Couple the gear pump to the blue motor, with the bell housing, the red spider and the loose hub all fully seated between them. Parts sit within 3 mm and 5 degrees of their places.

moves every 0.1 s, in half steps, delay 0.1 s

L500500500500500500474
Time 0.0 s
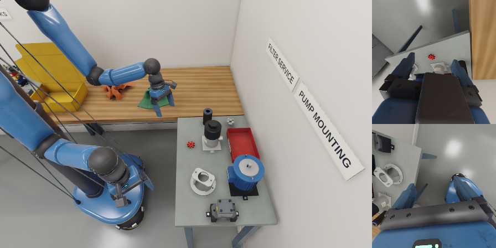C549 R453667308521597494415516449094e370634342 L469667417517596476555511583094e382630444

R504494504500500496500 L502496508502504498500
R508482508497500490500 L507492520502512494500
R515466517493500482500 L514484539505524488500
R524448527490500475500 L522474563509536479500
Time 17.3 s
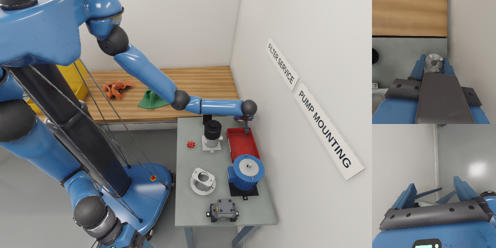C549 R462671259548577458413547486094e381667328 L571696427511585551598499479043e486646411

L479412447504552500500
L477414445504554498500
L473416442506554496500
L462424436506554496500
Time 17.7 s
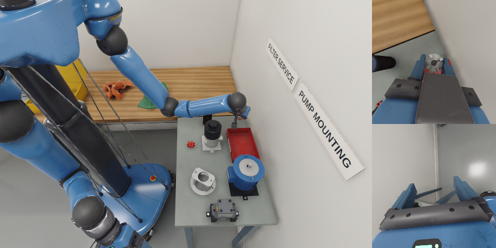C549 R462672259548577458413547486094e381667328 L566676415533583545582499443043e474654409

L452432433504554496500
L444446429504554496500
L436458426504554494500
L427470424502552494500
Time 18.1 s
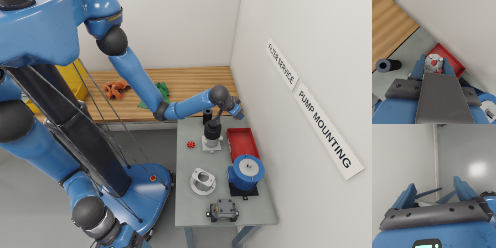C549 R461671259548577458413547486094e381667328 L556661400551580530552499415043e464659407

L421482424500550494500
L419492425500548494500
L417500425500548496500
L416516429500550498500
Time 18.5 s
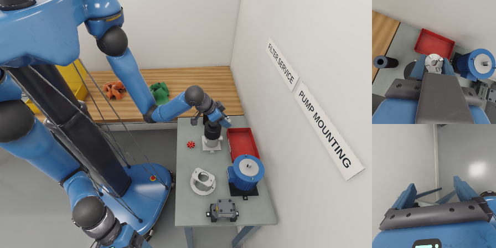C549 R462672259548577458413547486094e381667328 L539656383563577509517498401043e451664409

L418534437500552498500
L427556452498554502500
L434576468498554506500
L445592483501552510500
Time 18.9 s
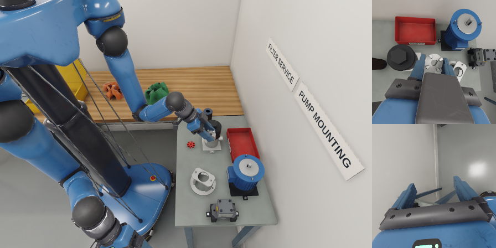C549 R462672259548577458413547486094e381667328 L522664370562577484478498403043e435667417

L458602494503548512500
L464604500503546512500
L466602504505544510500
L472588506504534508500
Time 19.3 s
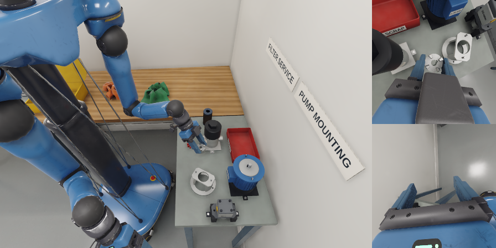C549 R462671259548577458413547486094e381667328 L512685367545582464443496418043e421667426

L480572505504524506500
L490552505502514504500
L496534502
L498520500
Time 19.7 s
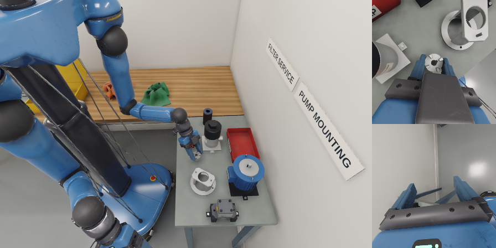C549 R462671259548577458413547486094e381667328 L508702368534585459428495431043e417667427

L500510500
hold
hold
L500504500
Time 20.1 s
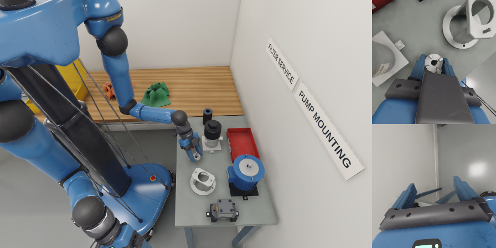C549 R462672259548577458413547486094e381667328 L507705368534585459428494431043e417667427

L500508500
L498508500
L498506500500500498525
hold
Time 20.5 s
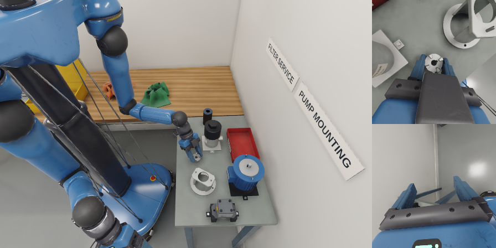C549 R462672259548577458413547486094e381667328 L507707368534585459428495430043e416667427

hold
hold
hold
hold
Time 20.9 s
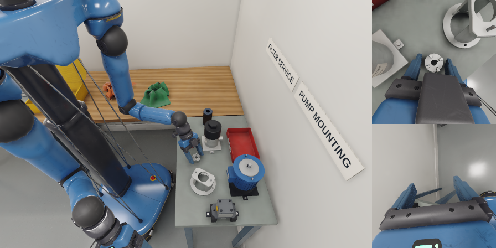C549 R462672259548577458413547486094e381667328 L507707368534584459428495430067e416667428

L500498500
L496488504
L492480508500498500500
L492480508500490500500
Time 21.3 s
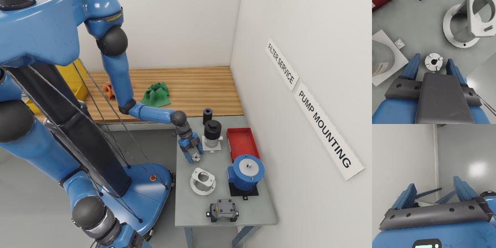C549 R462672259548577458413547486094e381667328 L507705369535584459428495430068e416667428

L494482504500482498500
L494488500498472494500
L492492498498464492500
L492492498498462492500
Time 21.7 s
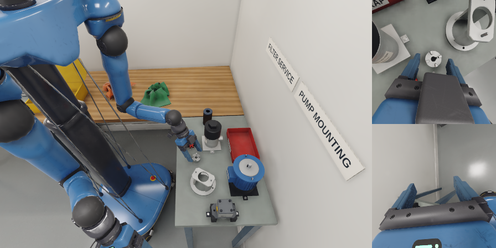C549 R462672259548577458413547486094e381667328 L505702370543583465441496419068e413666431

L494490498500462492500
L494492498500460492500
L492492498500460492500
L492494500500462494500
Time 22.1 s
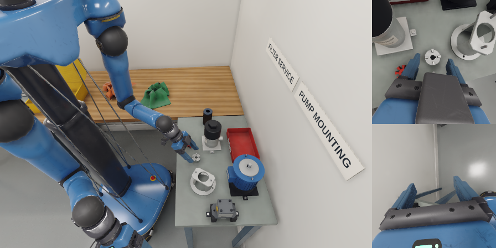C549 R462671259548577458413547486094e381667328 L504700370557579480468499405068e413665436

L494494500500466494500
L494494500500476494500
L496496500500486496500
L498498502500492500500
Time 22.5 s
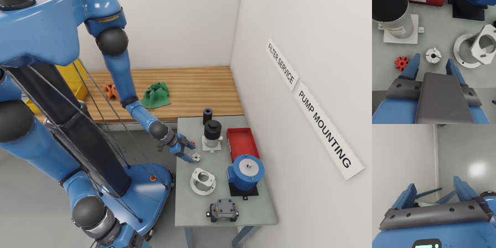C549 R462672259548577458413547486094e381667328 L502699370564576493490500401068e416666436

L498500500500496500500
hold
L500500500
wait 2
L508508500
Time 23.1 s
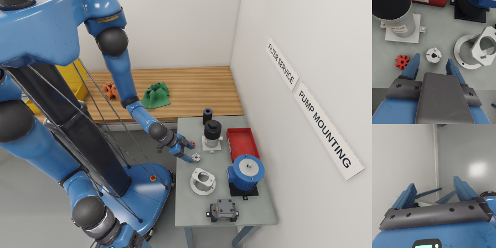C549 R462672259548577458413547486094e381667328 L502699370564576495492500400068e417666436

L516518499
L522526499500498500500
L526530498
L522526499
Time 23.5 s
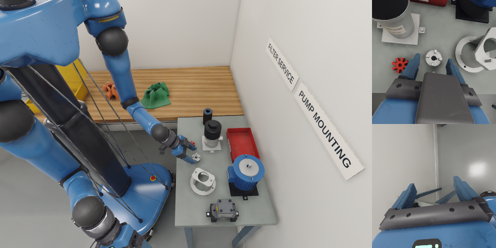C549 R462671259548577458413547486094e381667328 L505703369564576495493500400068e418666434

L516518497
L508508500
hold
hold
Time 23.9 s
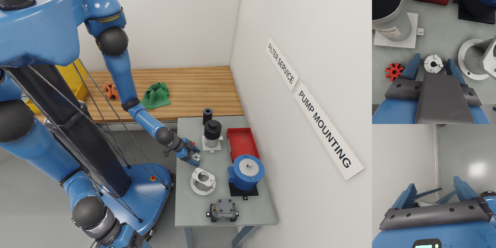C549 R462672259548577458413547486094e381667328 L509707369564576496493500400068e419667432

L498500500500500500460
L500500500500500502460
L500500500500500502460
hold
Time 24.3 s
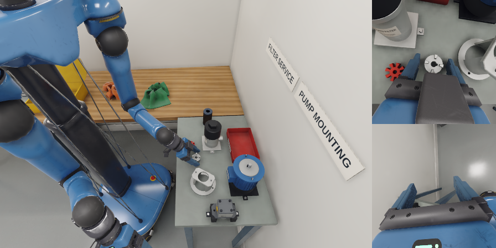C549 R462672259548577458413547486094e381667328 L509707369564577496493500400068e419667432

L500500500500500498460
L500500500500500498460
L500500500500500500490
L500500500500500502490
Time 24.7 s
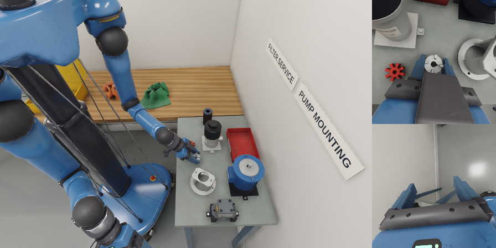C549 R462671259548577458413547486094e381667328 L509707369564576495493500400043e419667432

L500500500500500500490
hold
hold
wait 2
L500486500
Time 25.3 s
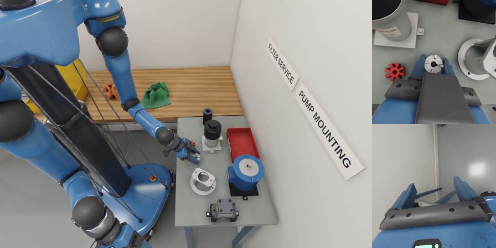C549 R462672259548577458413547486094e381667328 L509707369564576495493500400043e419667432

L502470498502502500500
L513454489500512500500
L529442480500524500500
L546430469500536500500
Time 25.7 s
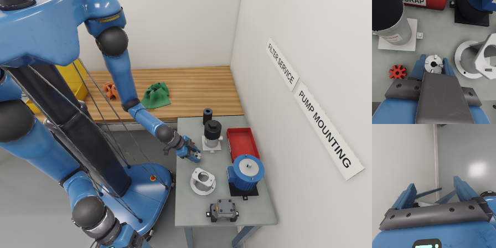C549 R462672259548577458413547486094e381667328 L510701368564577493489500401043e420667431

L556424461500544500500
L560422458500548500500
L560422458500550500500
L560422458500550498500
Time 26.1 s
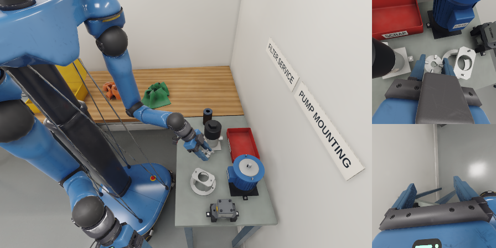C549 R462671259548577458413547486094e381667328 L522685360558577473458500409043e428668421

L560424458500550498500
L562430458500550500500
L564438456500552500500
L564448456500552500500
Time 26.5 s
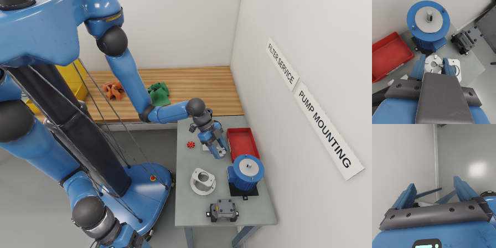C549 R461671259548577458413547486094e381667328 L535668351544577453427500432043e449664411

L564458456500552500500
L566466456500552500500
L564472458500550500500
L552482467500540500500
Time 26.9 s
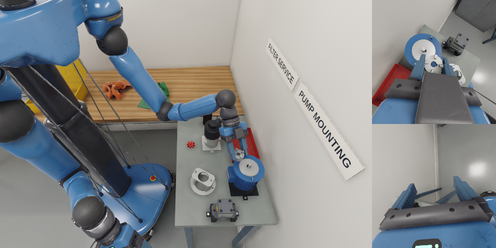C549 R462672259548577458413547486094e381667328 L550659341521577439406499467043e474653403

L537494476500530500500
L519510487500516498500
L508520496500506498500
L500518500
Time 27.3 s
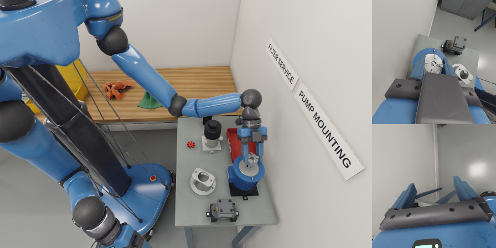C549 R462672259548577458413547486094e381667328 L559658335506577436400499490043e486642399

L498508500
L500504500
hold
hold
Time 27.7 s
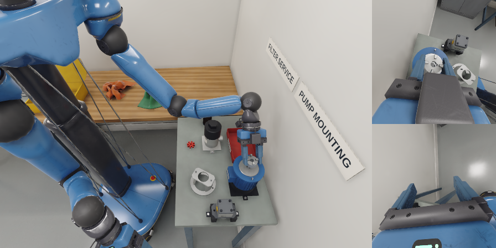C549 R462672259548577458413547486094e381667328 L559660335506577436400500491043e486643399

hold
L500506502
L500516502
L500524500
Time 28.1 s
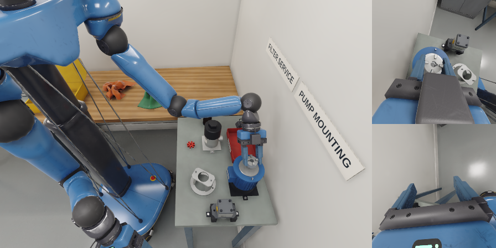C549 R462672259548577458413547486094e381667328 L559662335506577436400500491043e486643399

L498526500
L498522500
L500518500
L500512500
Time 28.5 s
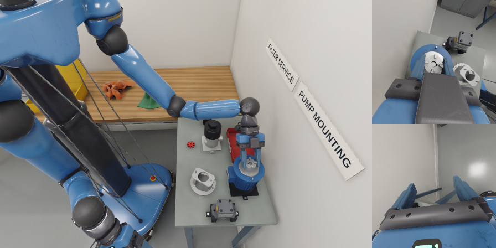C549 R462672259548577458413547486094e381667328 L559667335506577436400500491043e484644400

L500506500
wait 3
L500500500500500500512
L500500500500500500516
L500498500
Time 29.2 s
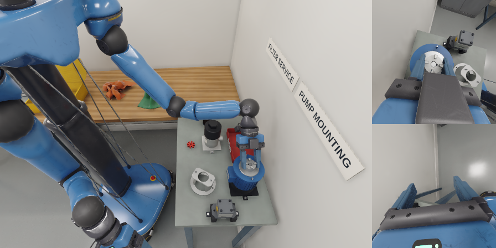C549 R462672259548577458413547486094e381667328 L559668335506577436400500491043e484645400

hold
hold
hold
hold
L498486508
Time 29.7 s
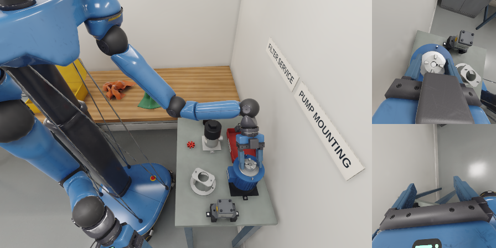C549 R462672259548577458413547486094e381667328 L559668335506577436400500491059e484645400

L497474516
L487466525500496500500
L474466532500490502500
L450480537502478502500
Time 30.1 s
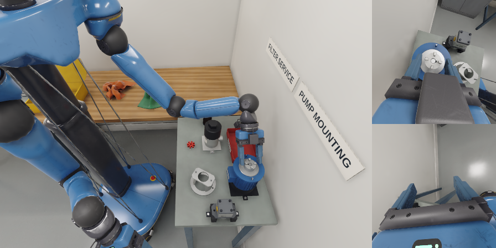C549 R462672259548577458413547486094e381667328 L558663338507577436401500489059e484645401

L428500538504466500500
L414508539504460500500
L408508543502458502507
L409512549502458502500
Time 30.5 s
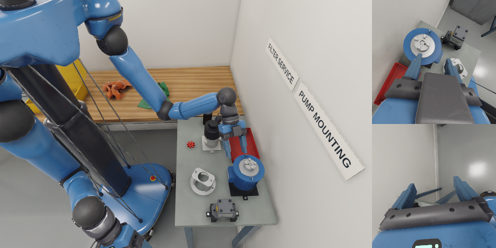C549 R462672259548577458413547486094e381667328 L544661347521578441406500466059e468657406

L411518551502460502500
L415528557502464502500
L420536563502468502500
L426542568502472502500
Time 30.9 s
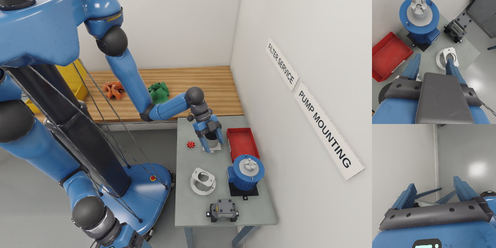C549 R462672259548577458413547486094e381667328 L524665358537579451420500439066e444666414

L434548570502476502500
L440554574502480502500
L446556575502484502500
L448558575502486502500
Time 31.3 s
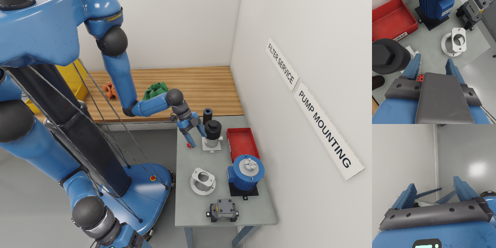C549 R462672259548577458413547486094e381667328 L509676374545580460434500425066e419667426

L450560573500486500500
L456558565500488500500
L463552554502490500500
L482544533502492500500
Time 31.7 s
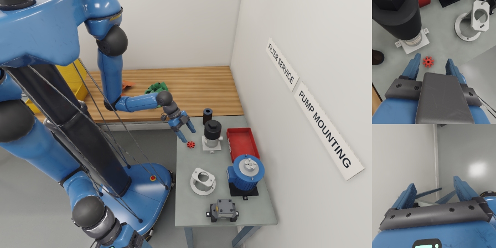C549 R462671259548577458413547486094e381667328 L498689390548581465442500419066e395661431

L497536512
L504522502
L504510500
hold
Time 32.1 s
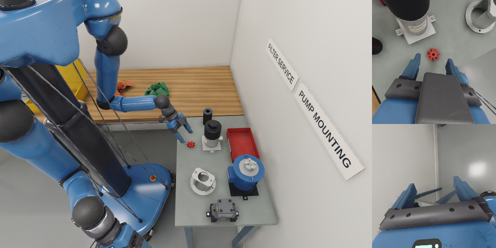C549 R462672259548577458413547486094e381667328 L495697395549581467445500417066e389659430

hold
hold
L506512494
L515524489
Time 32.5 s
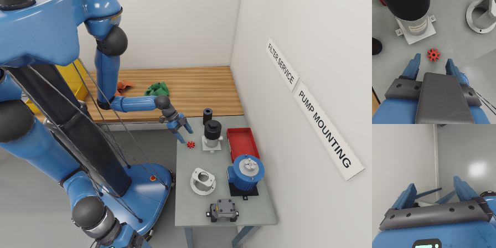C549 R461671259548577458413547486094e381667328 L496697395549581467445500417066e389659430

L521534485
L523540483
L521534487
L514524491
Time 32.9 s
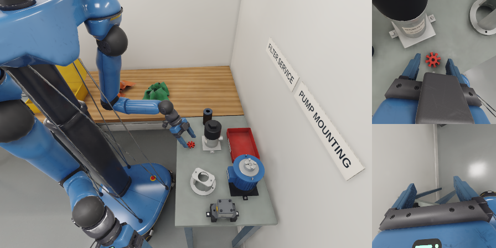C549 R462672259548577458413547486094e381667328 L500704391549581467445500417066e394661431

L506510496
hold
L500500500
L500500500500500500460
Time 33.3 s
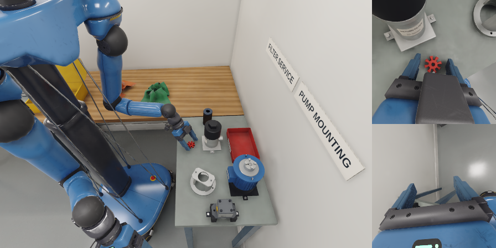C549 R462671259548577458413547486094e381667328 L502708390549581468444500417066e396662431

L500500500500500500460
L500498500500500500460
hold
L500500500500500500460
L500500500500500500490
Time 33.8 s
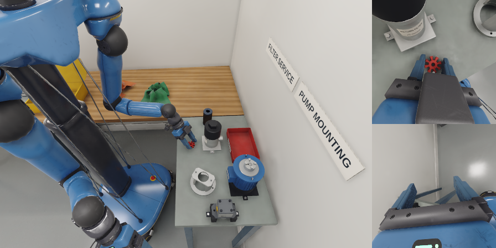C549 R462672259548577458413547486094e381667328 L502707390549581468444500417042e396662431

L500500500500500502490
L500500500500500500490
L500500500500500500500
hold
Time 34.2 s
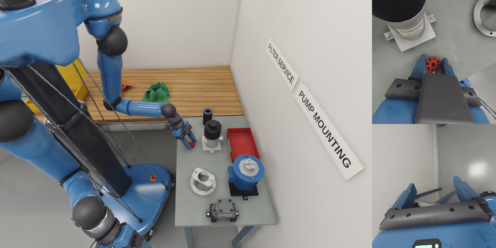C549 R462672259548577458413547486094e381667328 L502707390549581467444500417042e396662431

hold
hold
hold
L500486500
L502470498
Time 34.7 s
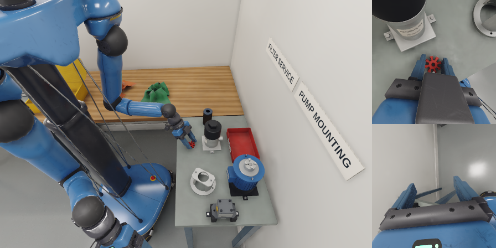C549 R462672259548577458413547486094e381667328 L502707390549581468444500417042e396662431

L509454481500502500500
L518440461500504500500
L527430444500506500500
L532428436500506500500
